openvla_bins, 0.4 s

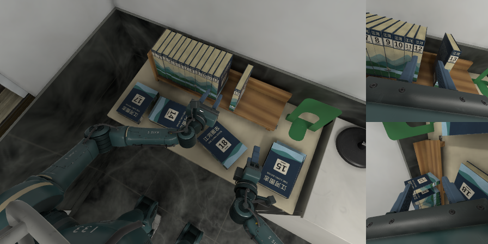R 247 118 756, 37 -67 64, -7 67 74, 62. L 116 -101 815, 50 -72 48, 87 44 -23, 40. Base. Camera 1695, -7 -38 -92

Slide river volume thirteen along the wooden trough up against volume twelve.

128 128 128 128 128 128 143 156 136 110 93 110 137 102 128 128 128
